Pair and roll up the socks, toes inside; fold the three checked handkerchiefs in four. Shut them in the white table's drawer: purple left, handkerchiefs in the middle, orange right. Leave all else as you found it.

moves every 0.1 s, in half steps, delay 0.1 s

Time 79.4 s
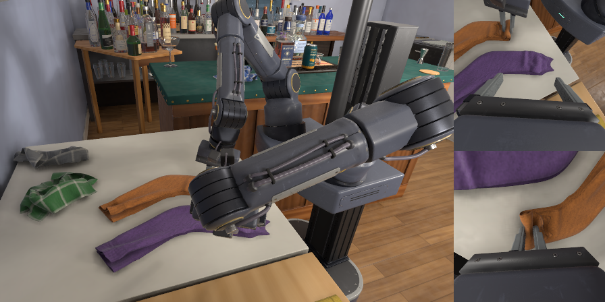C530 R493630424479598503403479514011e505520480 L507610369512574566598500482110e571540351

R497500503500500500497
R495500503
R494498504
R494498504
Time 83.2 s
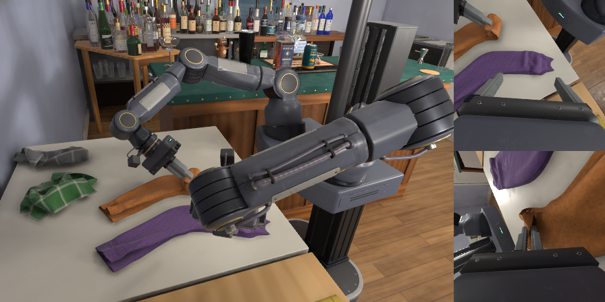C530 R479626426577563489437577509007e474562494 L507609369512574566598500482110e571540351

hold
R504494501500500500512
R506492502
hold
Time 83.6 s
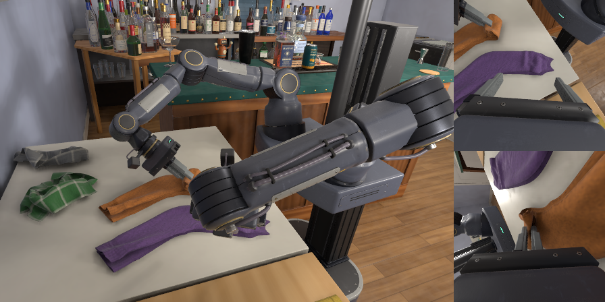C530 R480625426577563489438578509007e474561495 L507609369512574566598500482110e571540351

hold
hold
R502498501
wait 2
R501498503
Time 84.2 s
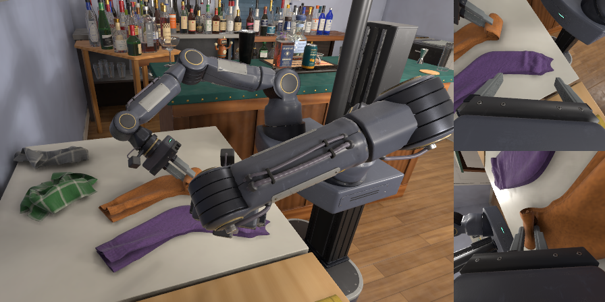C530 R480625426577563489438578509019e474561495 L507609369512574566598500482110e571540351

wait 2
R497498503
R491496503
R486494504
R484492505
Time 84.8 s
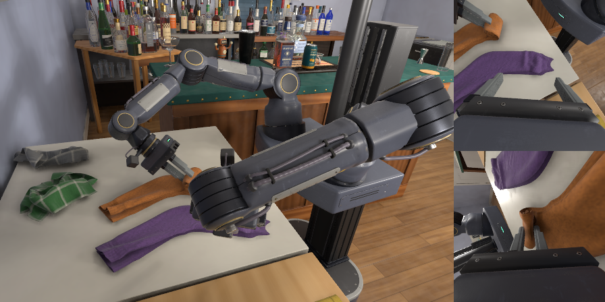C530 R478625426577563489438578509019e474562494 L507609369512574566598500482110e571540351

R479490506501500504500 L501498503499498502500
R477486505501500509506 L497496503499496502500
R473480506501500515500 L489492507500492500500
R473476506503500522510 L482490509500490500500
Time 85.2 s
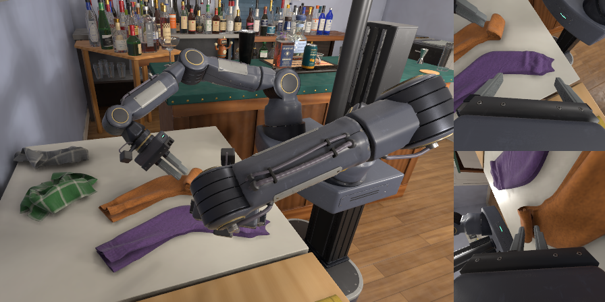C530 R473622427573568490433573510019e475560493 L506609369510574566599500485110e572539351

R484476505503500528500 L482492511500490500500
R497480503504500531506e511450516 L484494509500492500500
R503482503504500533500e514446515 L486496510500492500500
R506484500504500533504 L488496511500494500500
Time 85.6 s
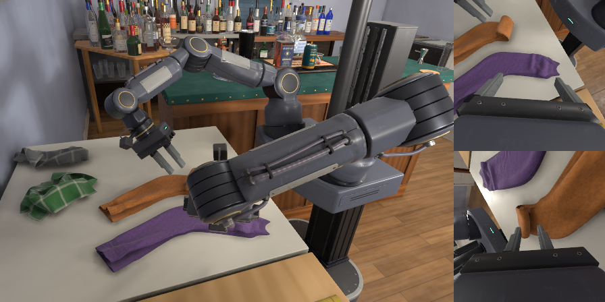C530 R471618427556582492418557512033e478548496 L502608371506574567600500492110e571539352

R510486501504500533500 L490496509500494500500
R512486502504500533503 L490496509500494500500
R513488500504500533500 L491498508500494500500
R513490498504500531504 L491498508500494500500
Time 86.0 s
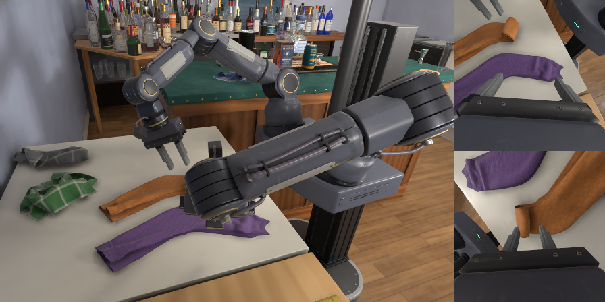C530 R473615427534594495407534513040e484535498 L500607372503574567600500496110e570539352

R513494500506500532500 L492498506499494502500
R513496500506500534504 L494498506499494502500
R515498501504500533500 L496498505500496500500
R515502501504500531504 L496498505500498500500
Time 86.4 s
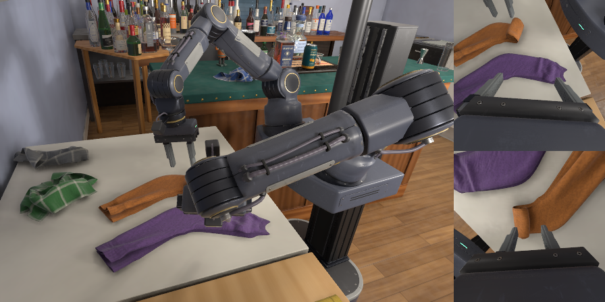C530 R475614426510599498402511514048e491526497 L498607373500574567600500500110e570538352

R515504501504500533500 L496498505500498500500
R517504499504500533504 L497498503500498500500
R519506500504500533500 L497498503500498500500
R517508499504500531500 L497500503500496500500
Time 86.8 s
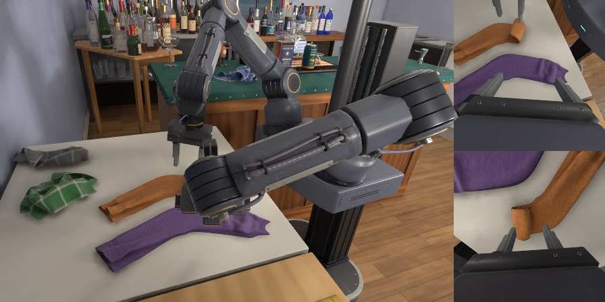C530 R479616426486599502402486514056e499519492 L497607373499574567600500502110e570538352

R515508501504500525500
R513506500502500518500
hold
hold
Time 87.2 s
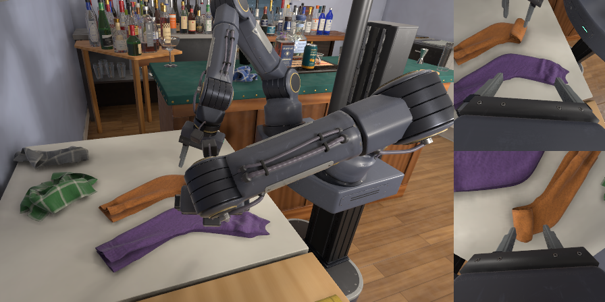C530 R481617425473596503405473514056e504516488 L497608374498574567600500503110e570538352

hold
hold
R508502501502500507500
R517508499502500513500
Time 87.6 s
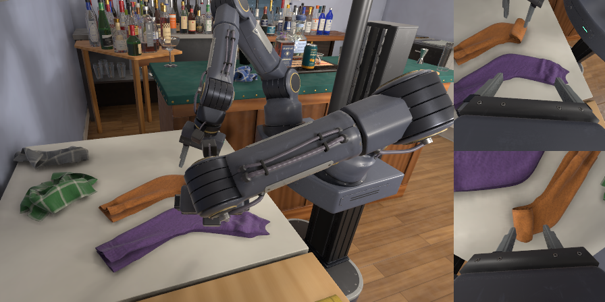C530 R481618425471596504405471513056e505516487 L497608374498574567600500503110e570538352

R526512498503500522500
R528514499504500527497
R522516497502500524500
R513518500502500520500
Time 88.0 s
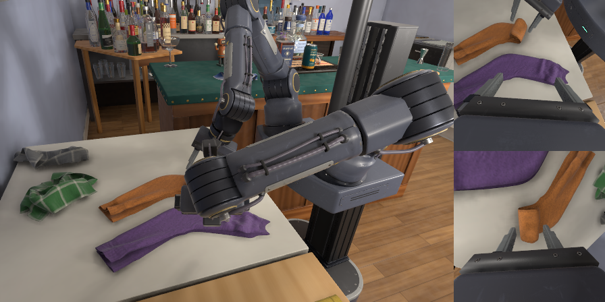C530 R487621424455589506412455513054e512515478 L497608373498574567600500503110e570538352

R504518501502500513500
R499518502501500504497
R495518503500500500500e486514491
R490516505
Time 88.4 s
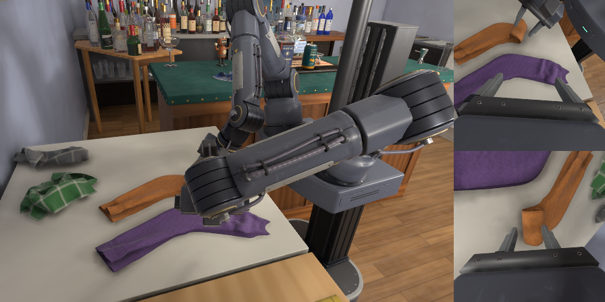C530 R486625424450586507414450512050e513517474 L497608374498574567600500503110e570538352

R492512504 L501498503
R492506504
R497502503
hold
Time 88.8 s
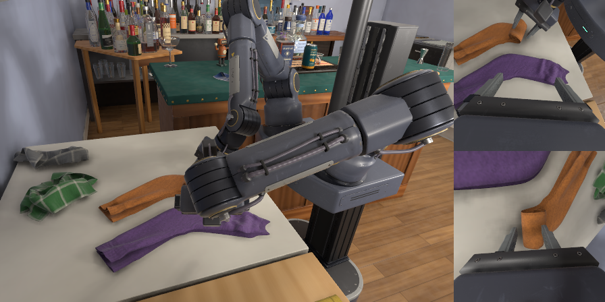C530 R485627425450586507414450512050e512518473 L497608374498574567600500503110e570538352

hold
R499500502500500500492
R499500502500500500485
R497502501
R497502501500500500482
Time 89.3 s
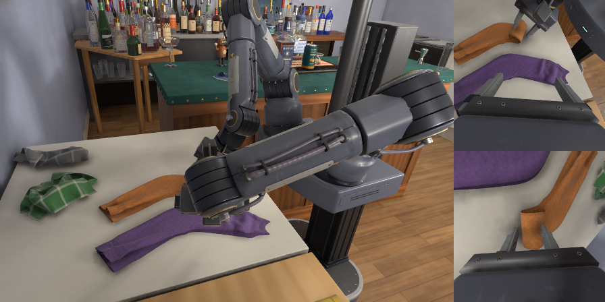C530 R484628425450587507414450512035e512518473 L497607374498574567600500503110e570538352

hold
R499500504500500500490
R499502504500500500490
R499502504498500499494
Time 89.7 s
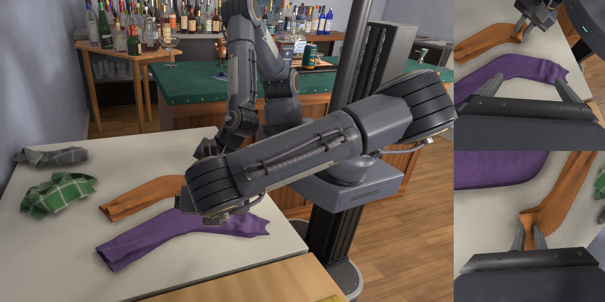C530 R484628425450587507414450512019e511519473 L497607374498574567600500503110e570538352

R497502501
R497502503500500500491
hold
R499502504500500500494
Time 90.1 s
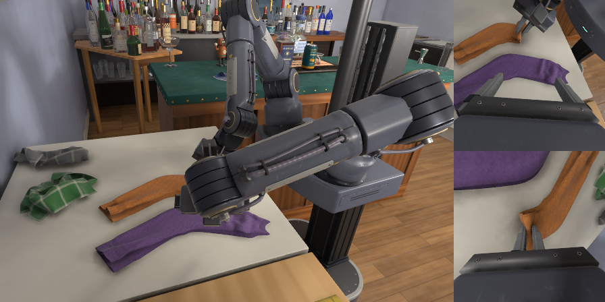C530 R483629425451587507414450512011e511519473 L497608374498574567600500503110e570538352

R499502504500500500494
R499504502
R499502502
hold
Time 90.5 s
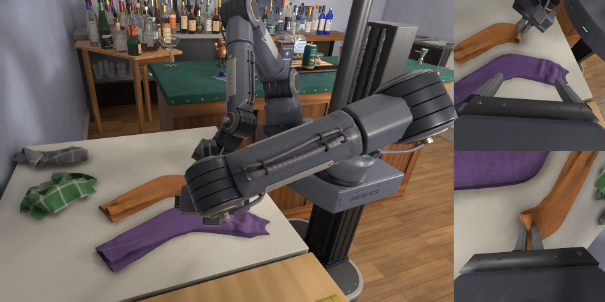C530 R483629425450587507414450512009e511519473 L497608374498574567600500503110e570538352

hold
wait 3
R512502508
R523502514499500496500 L503498503
R536502518498500493500 L506498506500502500500
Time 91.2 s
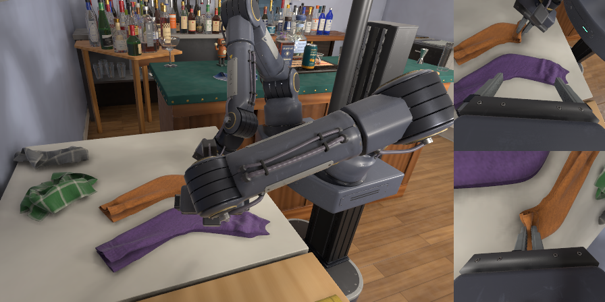C530 R485629426451587507414450512009e512518473 L497608374498574567600500503110e570538352

R545502522499500491500 L508498507
R549500523499500489500 L508498507498504499500
R551500524499500489500 L509498505
R549500525497500489500 L508498507500504500500
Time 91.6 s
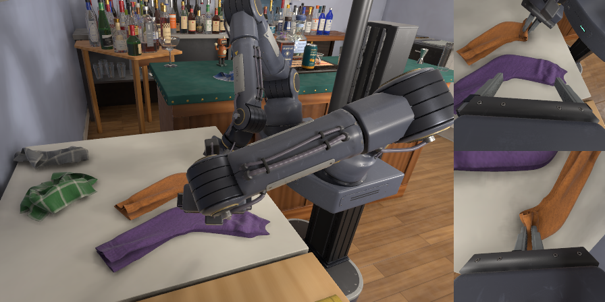C530 R494629430456590506411456512009e513515476 L499607375500574567600500501110e571537353

R551500525498500487500 L510498508
R551500525498500487500 L511498510500504500500
R551500525499502485500 L514498509499504502500
R551498525498500482500 L518498510499506502500
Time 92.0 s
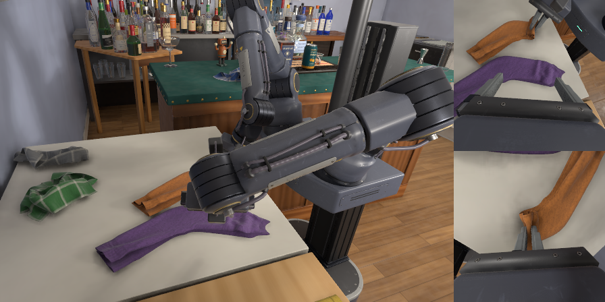C530 R504628435464593505408464513008e514513480 L501608376501574567600500498110e572537353

R549496525496500480500 L521498513500506500500
R535494520496500475500 L524498517500506500500
R522492516497500472500 L527498520500508500500
R508488509498498470500 L525498519
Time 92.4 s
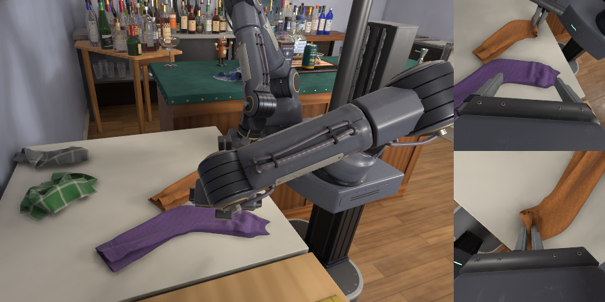C530 R512627439480598503403480514008e511511488 L506607379504574567600501493110e575534353

R499482504496496469500 L524498517
R495480503496496469500 L519498513500502500500
R493480502497494472500 L514498509
R492484504497494472500
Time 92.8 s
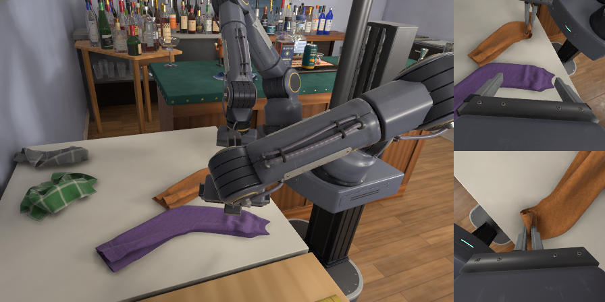C530 R510623439502600500401502511008e502514499 L510607381505574567600501491110e577532354

R491486503497492472500
R488486504499492472500
R486488504499492472500
R486490504497492472500 L501498503
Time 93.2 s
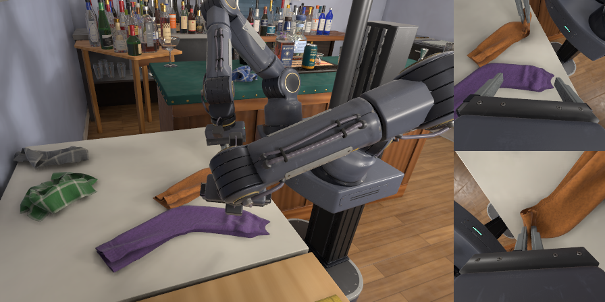C530 R508620439523597499403523505008e494520505 L510607381506574567600501491110e578532354

R486494504499492472500e458546520
R484496505501492473500e458550511
R482500504501490473500e463548502
R482500502501490471500
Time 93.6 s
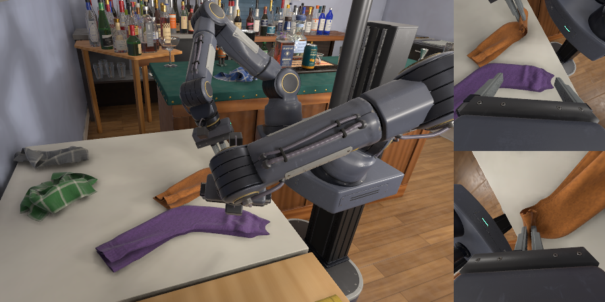C530 R505619440540592501408540500008e488527508 L510607381506574567600500491110e578532354

R482502502501490471500
R484502503501490473500
R484502503500490475500
R484504503503490473500
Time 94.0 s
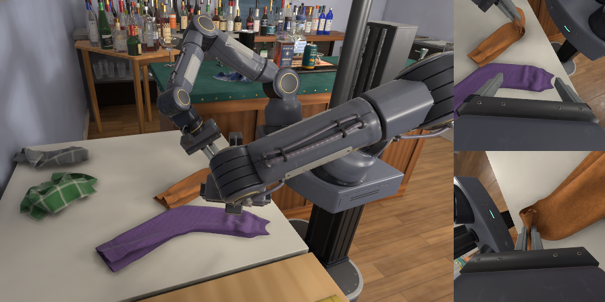C530 R500620440558581505419558494008e481537507 L510607381506574567600500491110e578532354

R482510502503490473500
R485516501504490474500
R487520502504490476500
R492518499502492482500
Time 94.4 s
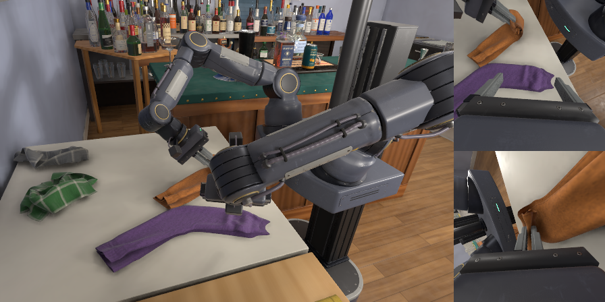C530 R496623440574567513434575489007e475552501 L510607381506574567600500491110e578532354

R494512500503496486500
R497506501
hold
hold
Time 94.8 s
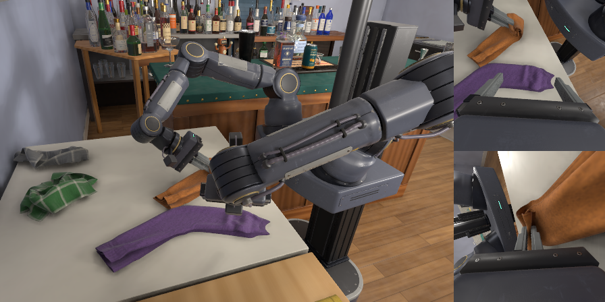C530 R495625440577562515439579489007e474557499 L510607381506574567600500491110e578532354

hold
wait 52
R494500500498494499500
R486502497498490499500
R485502495501490498500
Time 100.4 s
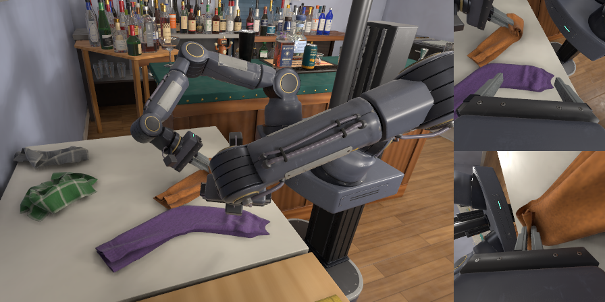C530 R495625440577562515439578488007e474557498 L510607381506574567600500491110e578532354

R489502496501492498500
R494502500500496500500
hold
hold
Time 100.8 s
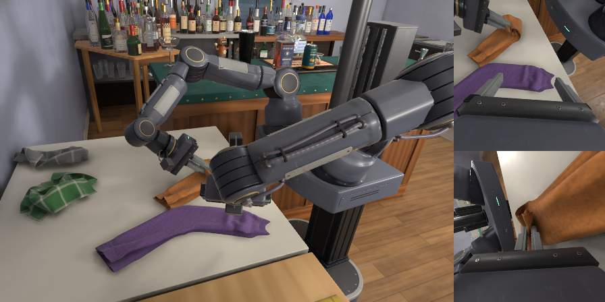C530 R492626439576561520441579485007e475559494 L510607381506574567600500491110e578532354

hold
R501496503500500500504
R503494503500500500515
R506494502
R506494502
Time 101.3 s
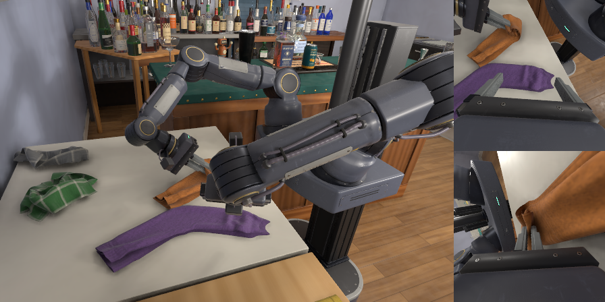C530 R492625439576561520440579485012e475559494 L510607381506574567600500491110e578532354

hold
hold
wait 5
R496498501
R490496499
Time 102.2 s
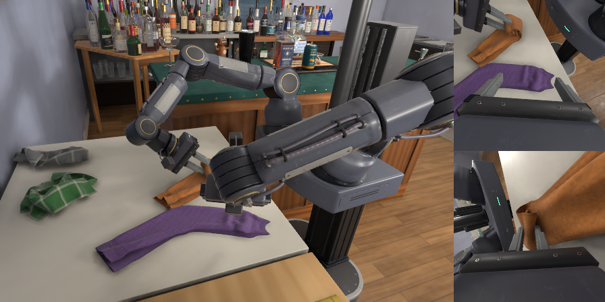C530 R492625439576561520441579485022e475559494 L510607381506574567600500491110e578532354

R484492497
R482490498499498502500
R478486497498498506500
R477484494496500511507
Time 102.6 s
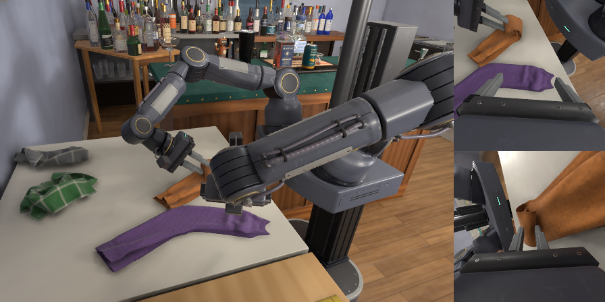C530 R488623438576562520440578484022e475558492 L510607381506574567600500491110e578532354

R477478494496500520500
R476472496493500527512
R488472498490500530500
R499476502489498532515
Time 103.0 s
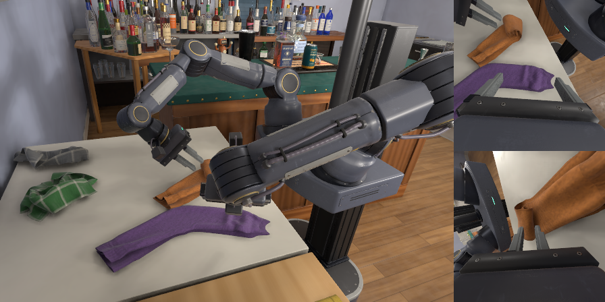C530 R483619436565574517428567481029e478549495 L510607381506574567600500491110e578532354

R507480504491496533500
R511480506491496533505e521444530
R515480505489496534500e523446531
R515484505489496532504
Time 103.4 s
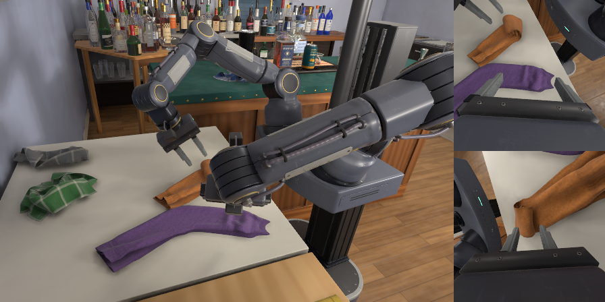C530 R485614437544589513415546475042e483536502 L510607381506574567600500491110e578532354

R517486506489496532500
R519490506489496532504
R519494506489496532500
R516496508489498532503
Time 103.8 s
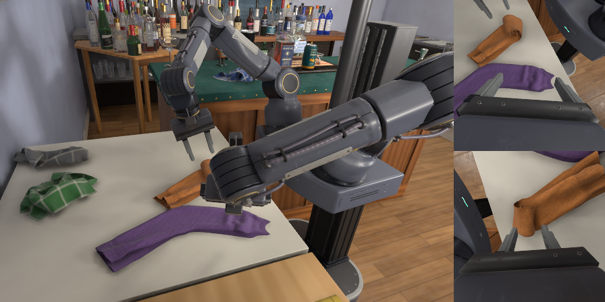C530 R488612438523597507408524470050e488527506 L510607381506574567600500491110e578532354

R516500508489498532500
R519502506489498534504
R519504506489498532500
R521506507489498532503
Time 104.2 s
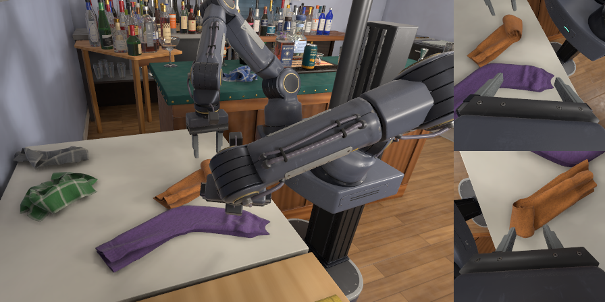C530 R491612439499600499406499467057e496518509 L510607381506574567600500491110e578532354

R521508507489498532500
R523510508490496530500
R519508506492498525500
R513506506492498516500
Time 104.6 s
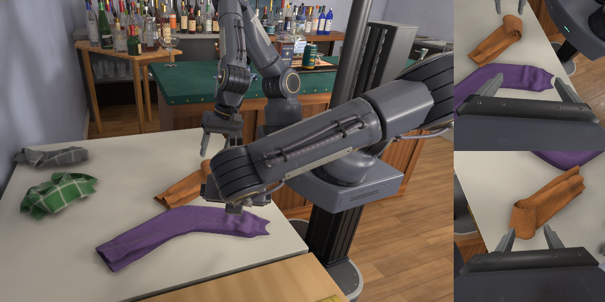C530 R496615440473596490410472466060e506510507 L510607381506574567600500491110e578532354

R507504504495500509500
hold
hold
hold
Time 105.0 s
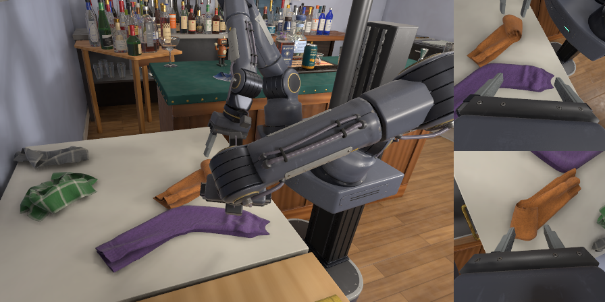C530 R498615440468594488412465467060e508509506 L510607381506574567600500491110e577532354

R508504503499502502504
R514512503498506506509
R520520503496512511500
R520526503495516515500
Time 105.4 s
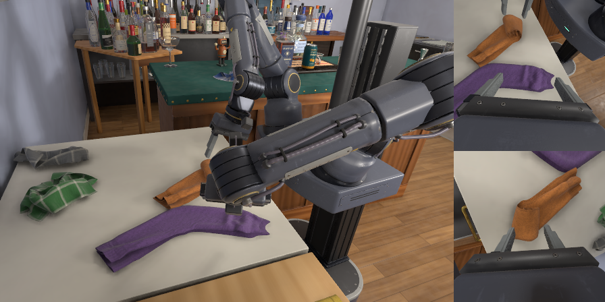C530 R499617440465593488412463470069e509509502 L510607381506574567600500491110e578532354

R516524503496512511500
R506520502
R499520504
R497518501500500500497
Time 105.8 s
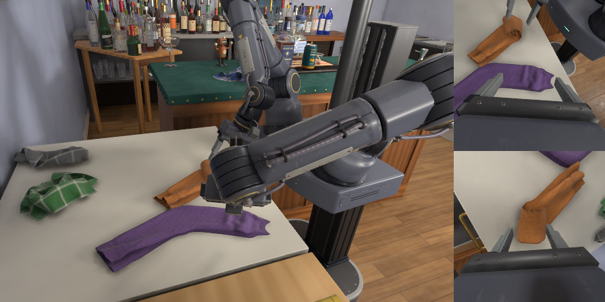C530 R502623440458590489413456477069e509510495 L510607381506574567600500491110e577532354

R496516501
R492514499
R489510501
R492504499
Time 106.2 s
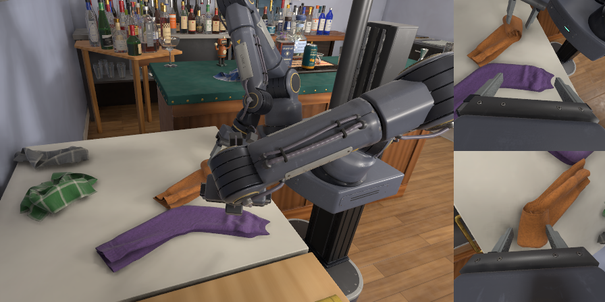C530 R500626440458590489413456477066e507512492 L510607381506574567600500491110e578532354

hold
R499500502
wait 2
R499500502500500500490
R497500501500500500481
